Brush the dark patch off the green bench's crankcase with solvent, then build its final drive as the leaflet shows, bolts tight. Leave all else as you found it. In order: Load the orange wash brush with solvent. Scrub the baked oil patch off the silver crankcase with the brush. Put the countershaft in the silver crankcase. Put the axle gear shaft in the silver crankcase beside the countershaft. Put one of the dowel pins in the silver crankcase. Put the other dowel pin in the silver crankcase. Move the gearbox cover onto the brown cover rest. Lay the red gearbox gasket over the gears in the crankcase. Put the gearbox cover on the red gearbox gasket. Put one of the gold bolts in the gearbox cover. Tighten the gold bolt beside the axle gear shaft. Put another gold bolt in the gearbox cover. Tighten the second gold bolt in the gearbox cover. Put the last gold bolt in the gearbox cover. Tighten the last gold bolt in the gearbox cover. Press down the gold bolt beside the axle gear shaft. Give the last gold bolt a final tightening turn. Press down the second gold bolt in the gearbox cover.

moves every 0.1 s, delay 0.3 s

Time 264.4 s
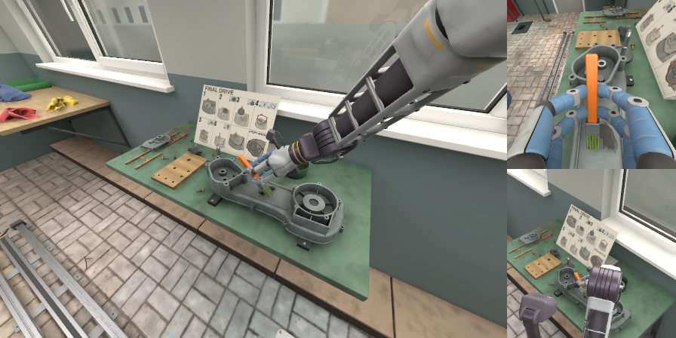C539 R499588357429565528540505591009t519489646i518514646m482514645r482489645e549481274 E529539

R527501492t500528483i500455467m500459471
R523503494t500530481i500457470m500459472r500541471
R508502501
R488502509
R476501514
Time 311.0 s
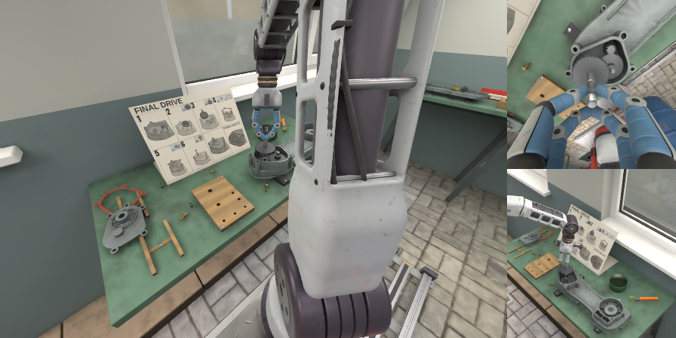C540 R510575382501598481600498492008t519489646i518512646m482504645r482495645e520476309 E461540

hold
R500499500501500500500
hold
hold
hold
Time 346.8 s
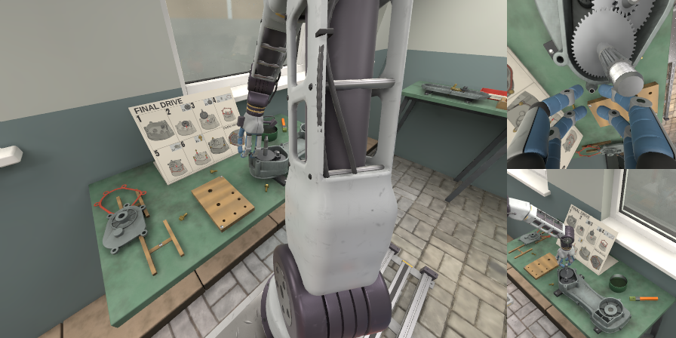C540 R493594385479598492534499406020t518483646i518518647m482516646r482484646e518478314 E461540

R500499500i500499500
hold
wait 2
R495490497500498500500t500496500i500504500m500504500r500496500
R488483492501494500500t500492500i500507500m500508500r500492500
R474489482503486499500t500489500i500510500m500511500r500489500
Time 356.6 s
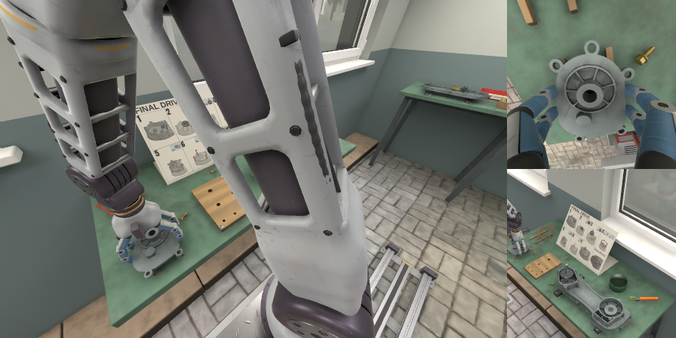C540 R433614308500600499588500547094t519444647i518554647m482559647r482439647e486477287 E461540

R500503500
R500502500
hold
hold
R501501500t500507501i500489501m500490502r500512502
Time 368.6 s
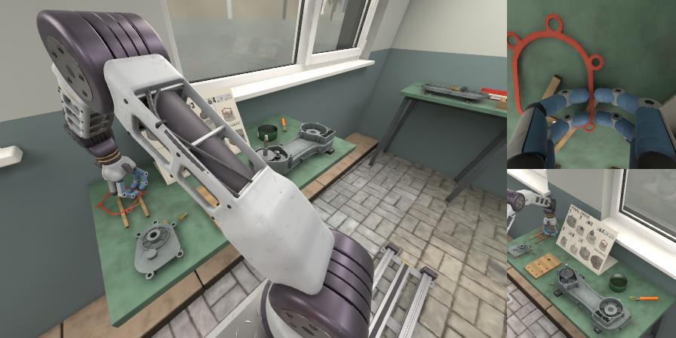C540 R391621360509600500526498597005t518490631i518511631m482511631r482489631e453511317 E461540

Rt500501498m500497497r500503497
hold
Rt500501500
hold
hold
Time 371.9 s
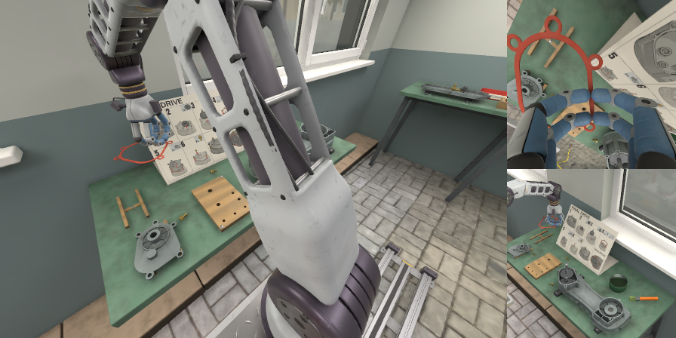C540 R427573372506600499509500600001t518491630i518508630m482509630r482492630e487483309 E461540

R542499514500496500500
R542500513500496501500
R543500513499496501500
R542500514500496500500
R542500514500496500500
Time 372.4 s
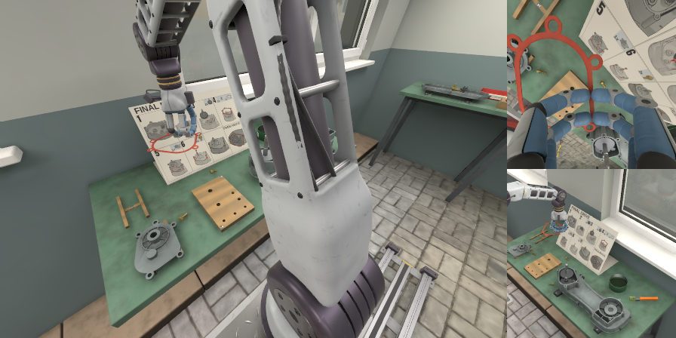C540 R449572379504600499501501600001t518491630i518508630m482509630r482492630e499479308 E461540

R543499514500496500500
R543500514499496500500
R542500514499496501500
R542500514500496501500
R543500514500495500500
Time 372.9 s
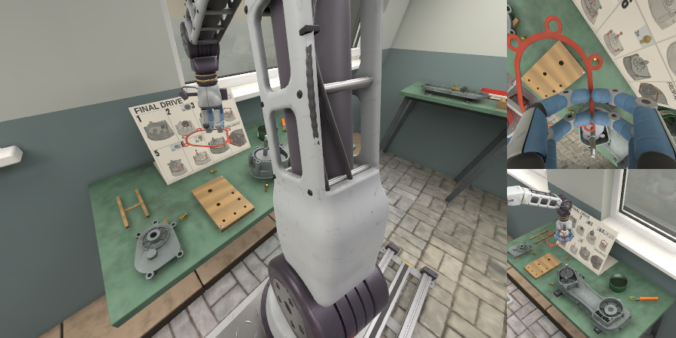C540 R470571385503600498494502600001t518491630i518508630m482509630r482492630e506477307 E461540

R543500513500495500500
R543500513500496500500
R542500514500496500500
R542500514500496500500
R543500514500496501500
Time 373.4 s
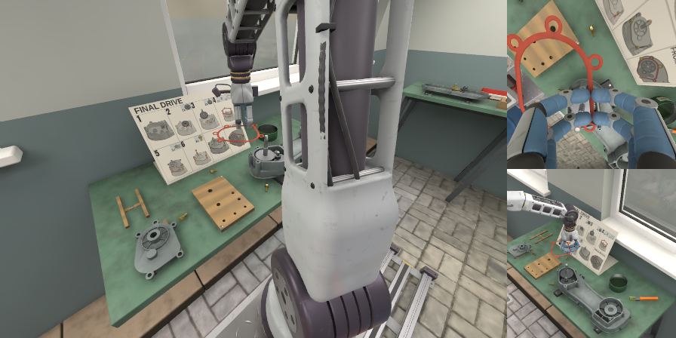C540 R493572393501600497485503599001t518491630i518508630m482509630r482492630e514476309 E461540

R541501513500496501500
R531504510500497500500
R520506506
R510507503500499500500
R503506501
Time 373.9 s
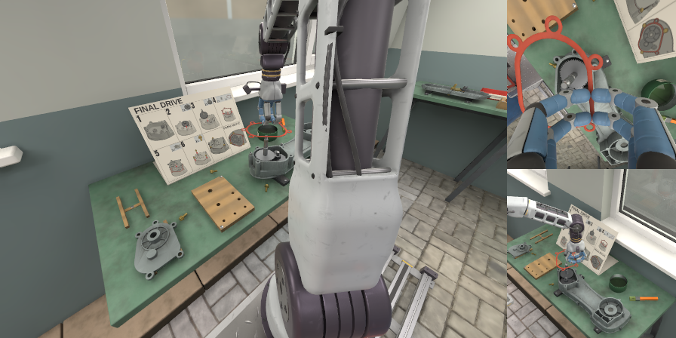C540 R516572400500600497478503597001t518491630i518508630m482509630r482492630e522478314 E461540

R500504500500500499500
hold
hold
hold
hold
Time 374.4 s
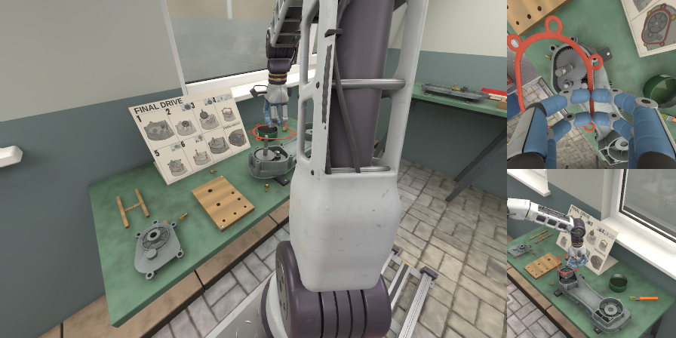C540 R519575401500600497477503597001t518491630i518508630m482509630r482492630e523478315 E461540

hold
R499508500
R499516500
R500521501499500501500
R500523500
R500525500
R500525500
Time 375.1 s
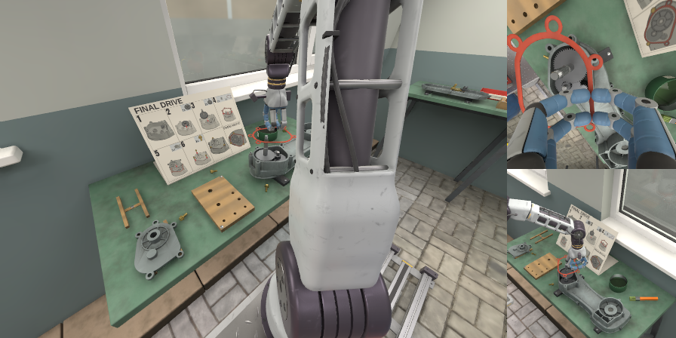C540 R519579401500600497477503597001t518491630i518508630m482509630r482492630e523479316 E461540

R500523500
R500519500
R500513500
R500507500
hold
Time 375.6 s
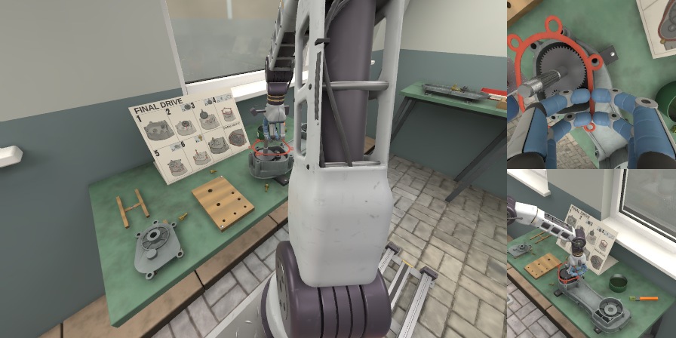C540 R519593401500600496477503597001t518491630i518508630m482509630r482492630e523482323 E461540

hold
R500500500
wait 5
R500501500
R499503500
R499504500
R500504500
R500503500
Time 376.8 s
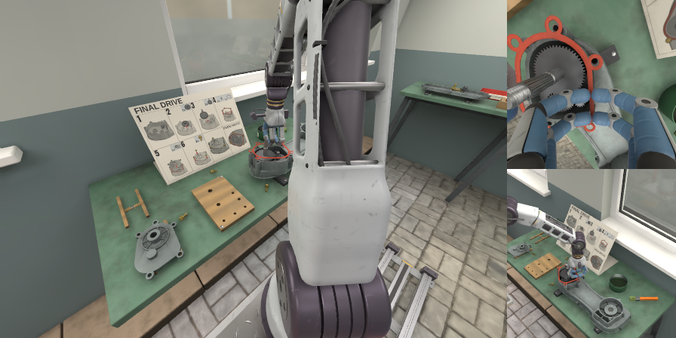C540 R519595401500600497477503597001t518491630i518508630m482509630r482492630e522483324 E461540

R500503500
R500504500
R500504500
R500503500
hold
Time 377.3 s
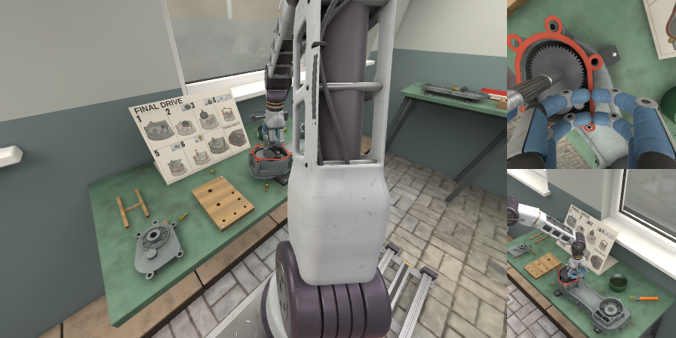C540 R518597401500600496477503597001t518491630i518508630m482509630r482492630e522483325 E461540

hold
hold
hold
hold
hold
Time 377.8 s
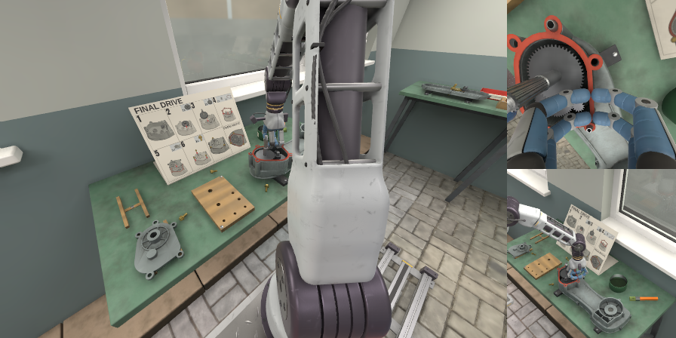C540 R518598401500600496477503597001t518491630i518508630m482509630r482492630e522483325 E461540

hold
R500501500t500500501i500499500
Rt500500501m500499500r500501499
Rt500499500i500501500m500501500r500499500
hold
Rt500498500i500502500m500502500r500498500
Rt500498500i500502500m500502500
Rt500496500i500504500m500504500r500496500
Rt500496500i500505500m500505500r500495500
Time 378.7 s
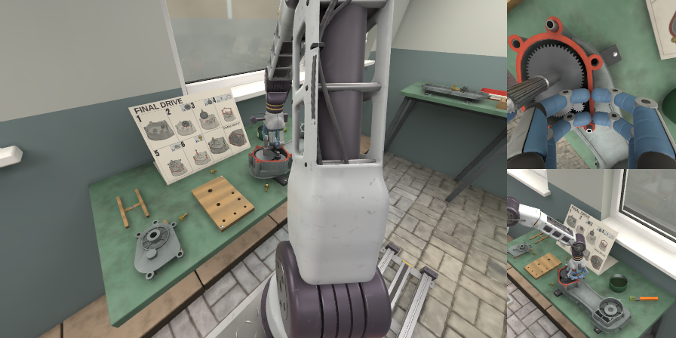C540 R518598401500600496477503597002t518491630i518508630m482509630r482491630e522483325 E461540

Ri500505500
Rt500498500
hold
hold
hold
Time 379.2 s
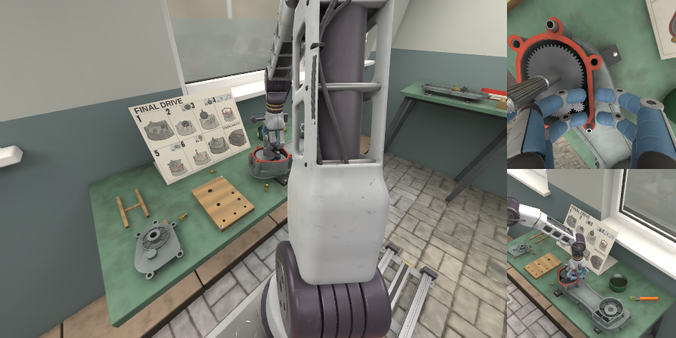C540 R518598401500600496477503597012t518486631i518514630m482515630r482486630e522483325 E461540

hold
R500485500
R500471500
R500464500
R500465500
R500460499
R500459500
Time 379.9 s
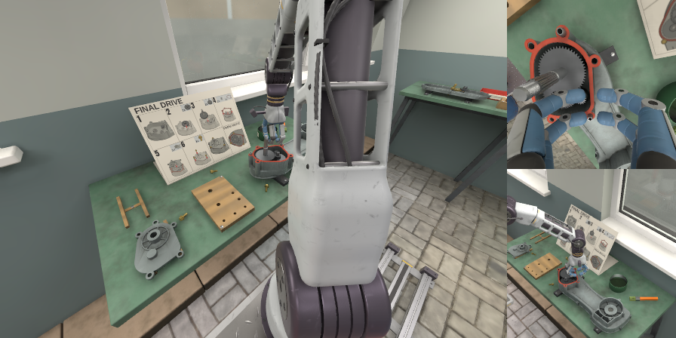C540 R518590401500600497477503597014t518485630i518515631m482515630r482485630e522482322 E461540

R500473500
R500491500
hold
hold
Rt500498503i500502503m500502503r500498503
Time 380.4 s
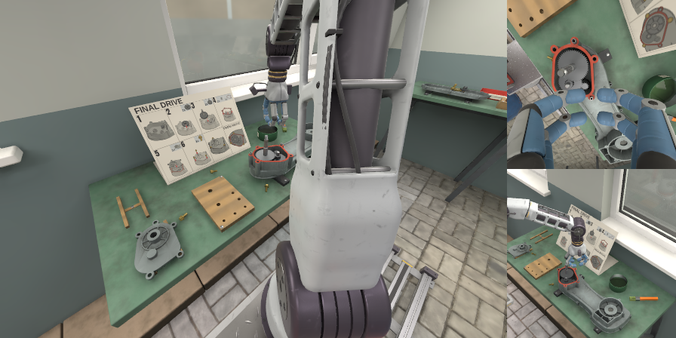C540 R518573401500600497477503597014t518485630i518515631m482515630r482485630e523478315 E461540

Rt500486511i500514511m500514511r500485511
Rt500465518i500536518m500536518r500464518
Rt500453514i500548514m500548514r500452514
Rt500460505i500544505m500544505r500456505
Rt500473498i500528498m500528498r500472498
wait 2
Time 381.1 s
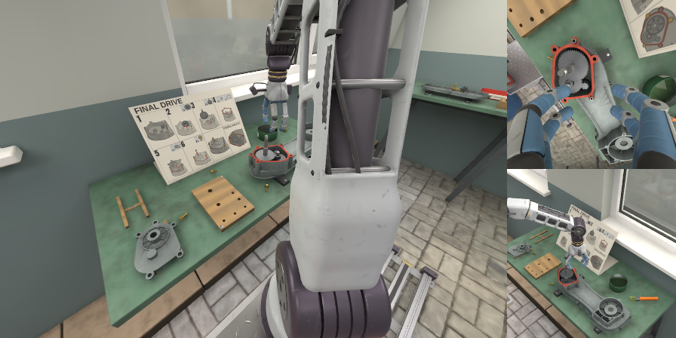C540 R518573401500600496477503597094t519445649i518555649m482555649r482445649e523478315 E461540

Rm500501500
R492503491500503499500t500503500i500497500m500497500r500503500
R477508475500510499500t500503500r500503500
R465511464501515500500
R463512460501516500500
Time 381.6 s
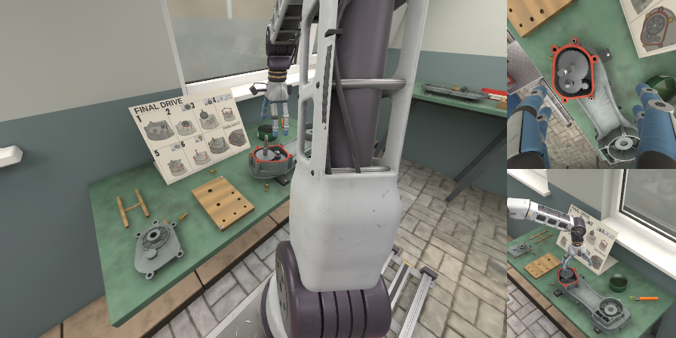C540 R518573401500600496478503597126t519426647i518574647m482574647r482426647e522478314 E461540

R463513459500516500500
R463513459500516500500
R463513460500516500500
R463512460500516500500
R463513460500516501500
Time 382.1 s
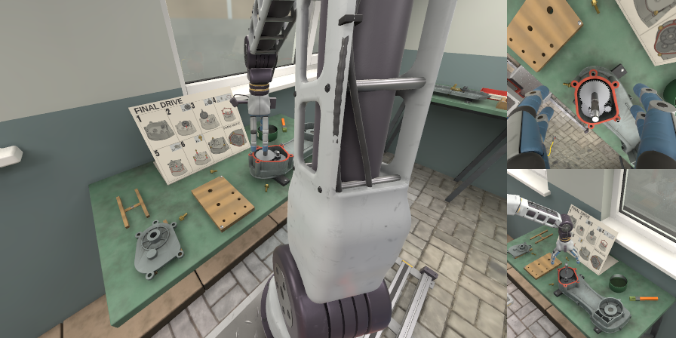C540 R502579383500600497502503600126t519429647i518571647m482571647r482429647e519474303 E461540

R463512460500516501500
R463513460500516500500
R463513459500516500500
R463513460500517501500
R462512460500517501500
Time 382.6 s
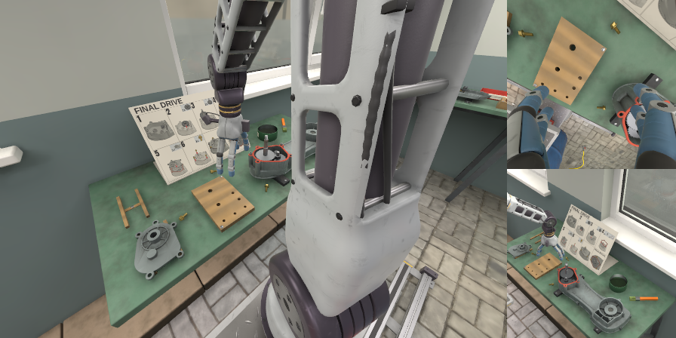C540 R480587359500600498534501594126t519429647i518571647m482571647r482429647e515471290 E461540

R462513460500516501500
R463513459500516501500
R463513460500516501500
R463513459500516501500
R462514459499516501500
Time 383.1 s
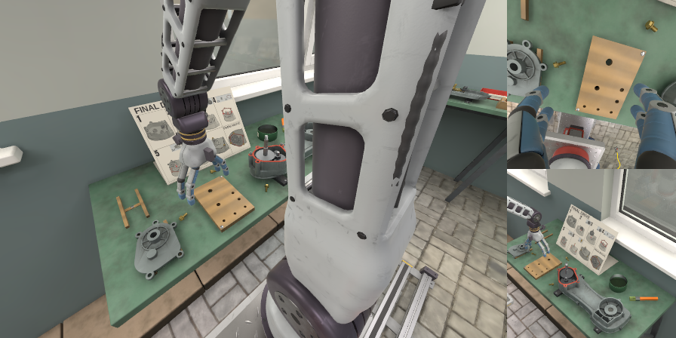C540 R462593340501600499558500581126t519429647i518571647m482571647r482429647e511471287 E461540

R462513460499516501500
R465513463500515500500
R471513468500513500500
R479514478499509501500
R489514489499505501500
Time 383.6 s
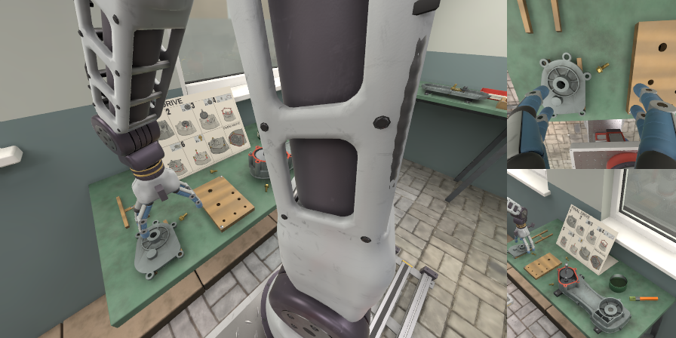C540 R441601316500600500582500558126t519429647i518571647m482571647r482429647e499473284 E461540

R496512496
R499508499
R500504501
R500502501
hold
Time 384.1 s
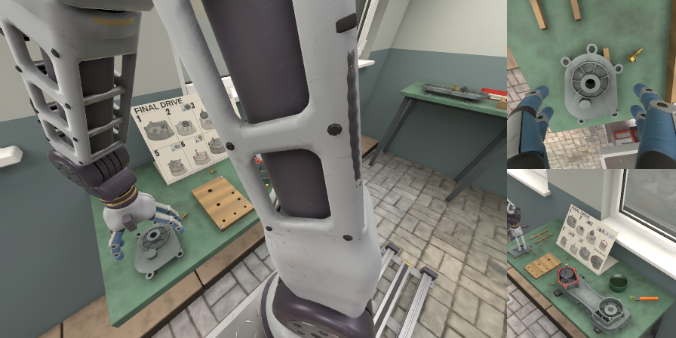C540 R433607308501600500588499548126t519429647i518571647m482571647r482429647e492475285 E461540

hold
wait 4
R500507500t500503500i500497500m500496500r500503500
R499515500t500501501i500498501m500497501r500503501
R499518500499500500500t500506502i500490503m500490503r500510503
R500516500t500501500i500499500m500499500r500502500
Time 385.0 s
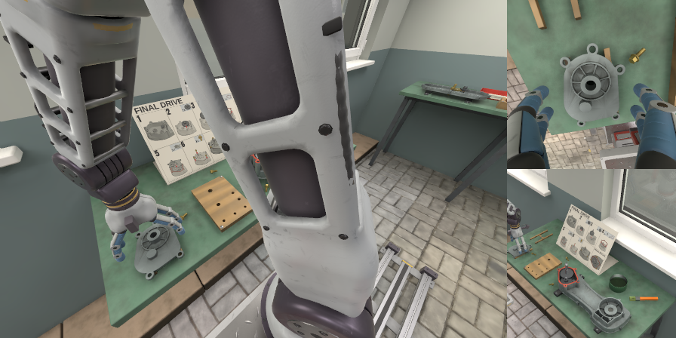C540 R433608308500600500588500548126t519429647i518571647m482571647r482429647e490476285 E461540

R500513500t500501500i500498500m500497500r500503500
R500509500t500506501i500491501m500490501r500509501
R500504500t500501499i500501499m500502499r500498499
Rt500503500i500496500m500496500r500504500
Rt500498499i500505498m500504499r500495499
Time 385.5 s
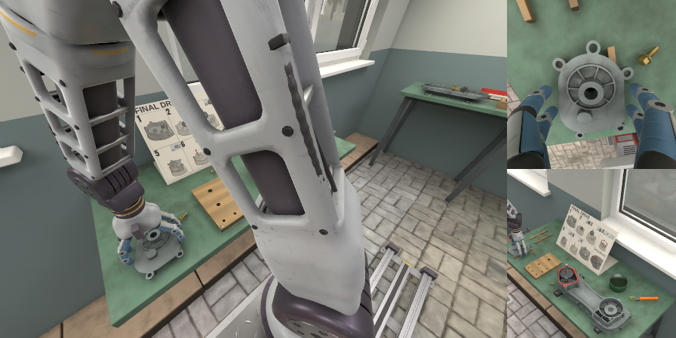C540 R433616308500600499588500548117t519433648i518565648m482565648r482435648e485478288 E461540

Rt500503499i500500498m500503499
Rt500504499i500499499r500496499
Rt500505499i500497499r500498499
Rt500504500i500495500
Rt500503500i500495500r500499500
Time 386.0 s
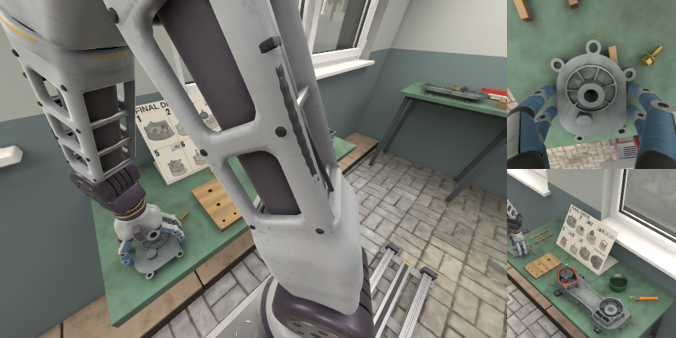C540 R433617308500600499588500548106t519440647i518561647m482565647r482434647e484478288 E461540

Ri500495500r500499500
Ri500495500
Rt500501500i500499500
Ri500501500
Rt500501500i500501500
Rt500501500
hold
Rt500501500
Rt500500501i500494501m500495501r500506502
Rt500506501i500485501m500486502r500515503
Rt500513501i500476500m500477502r500523503
Ri500477500m500480502r500520502
Rt500513501m500482502
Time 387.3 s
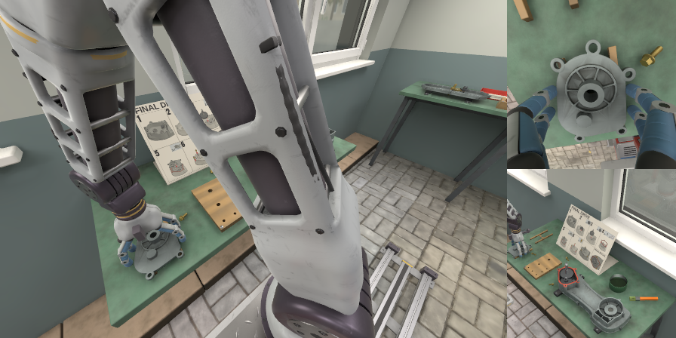C540 R433617308500600499588500548099t519443647i518557647m482565647r482433647e484478288 E461540

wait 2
R500495500
R500490500
R500485500
R499483500
R500485500
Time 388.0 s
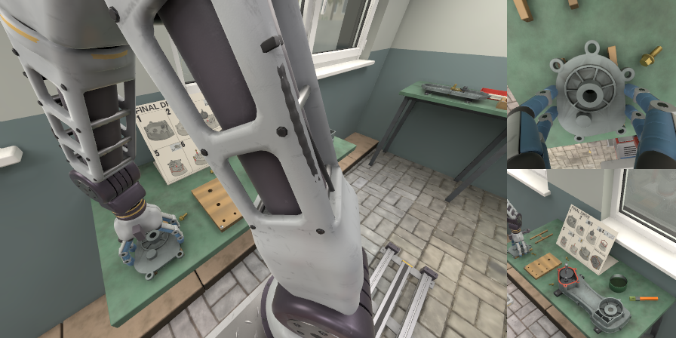C540 R433617308500600499588500548094t519444647i518554647m482559648r482438648e485478288 E461540

R500491500
R500495500
hold
hold
hold
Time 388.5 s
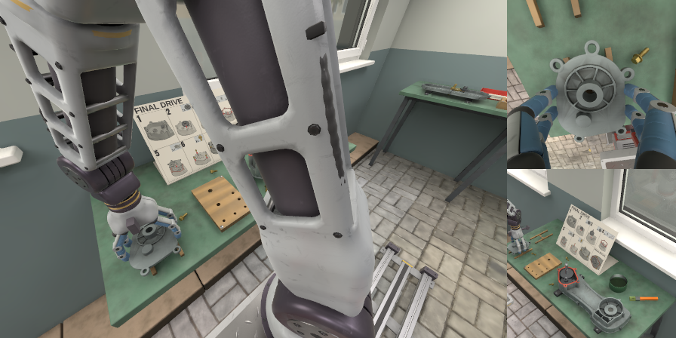C540 R433610308500600499588500548094t519444647i518554647m482559648r482438648e490476286 E461540

R503485503500499500500
R506470506500497500500
R513462512500492500500
R518462518500489500500
R522461521500488500500
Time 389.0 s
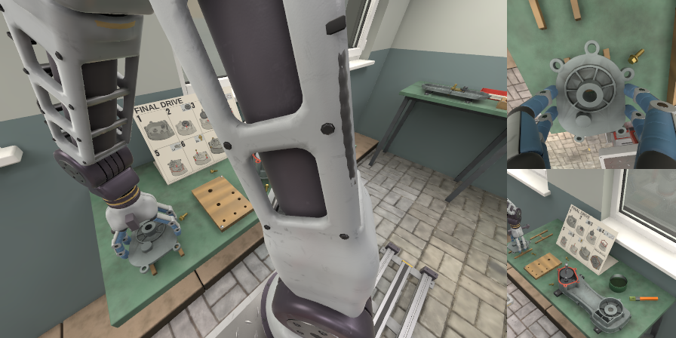C540 R434603312500600499587501550094t519444647i518554647m482559648r482438648e495474287 E461540

R522461522501487500500
R522462522501487500500
R523463522500488499500
R524467523500488499500
R525471525500487500500
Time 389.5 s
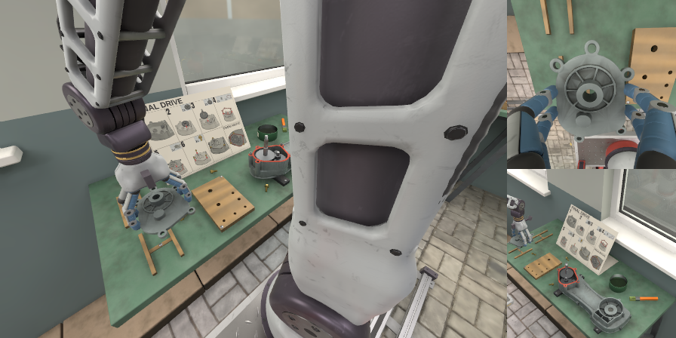C540 R445583320499600499573501568094t519444647i518554647m482559648r482438648e513470279 E461540

R527478527500487500500
R529484529501488499500
R532490530501488499500
R534494532500487499500
R534497534500487500500
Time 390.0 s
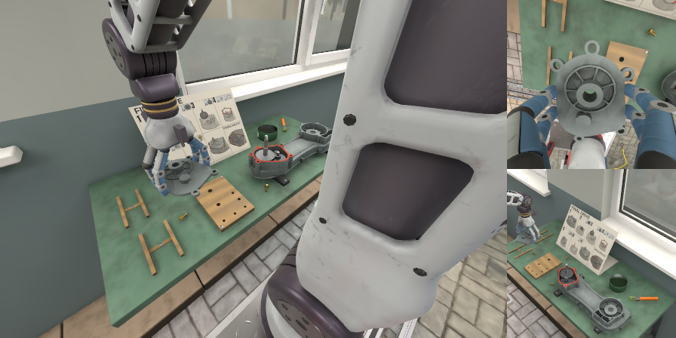C540 R459570333499600499555501583094t519444647i518554647m482559648r482438648e522469275 E461540

R534499534501488500500
R535500534501488499500
R535500534501487499500
R535500534501487499500
R535499534501487499500
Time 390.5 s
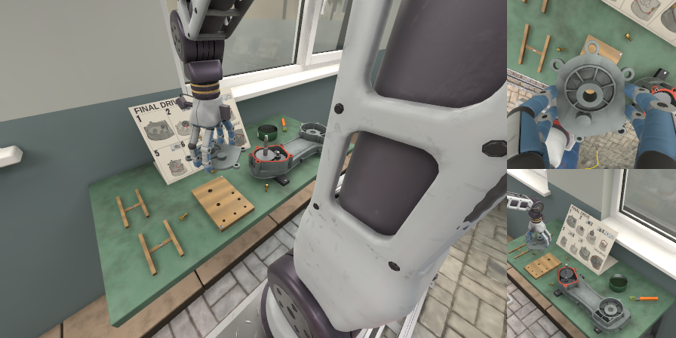C540 R478568351499600499534501594094t519444647i518554647m482559648r482438648e522469277 E461540

R535500534500488500500
R535499534500488500500
R535499534501487499500
R534499534501487499500
R534500534501488500500
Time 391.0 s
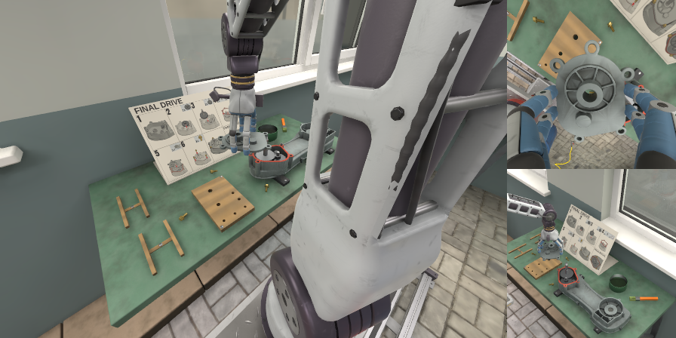C540 R496569369499600499511501599094t519444647i518554647m482559648r482438648e521470287 E461540

R533500532500488500500
R526503524500491499500
R516506516501494499500
R508506507
R502504502
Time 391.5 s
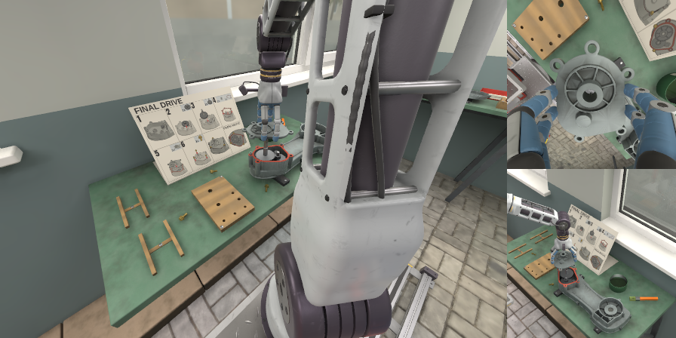C540 R512569385499600499490501600094t519444647i518554647m482559648r482438648e522472297 E461540

R500502500
hold
hold
hold
hold
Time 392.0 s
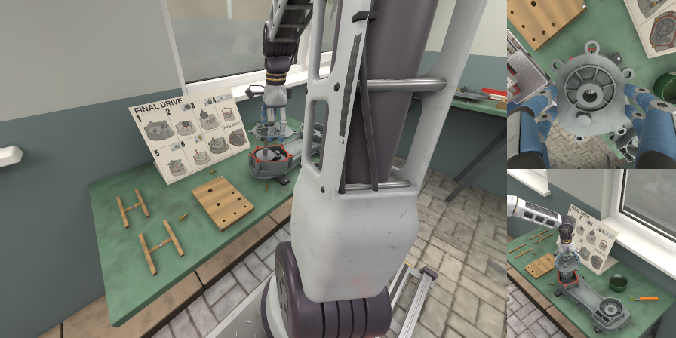C540 R516572388499600500487500599094t519444647i518554647m482559648r482438648e523473302 E461540

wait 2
R500502500
R500505500
R500509500
R500512500
R500515500
R500517500
R499520500
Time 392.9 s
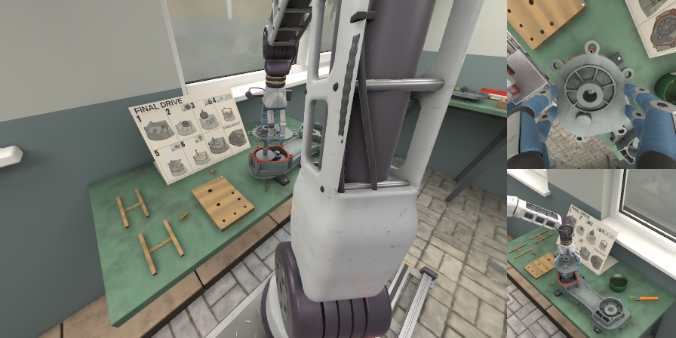C540 R516574388499600500487500599094t519444647i518554647m482559648r482438648e523473302 E461540

R499522500
R500522500
R500519500
R500515500
R500512500
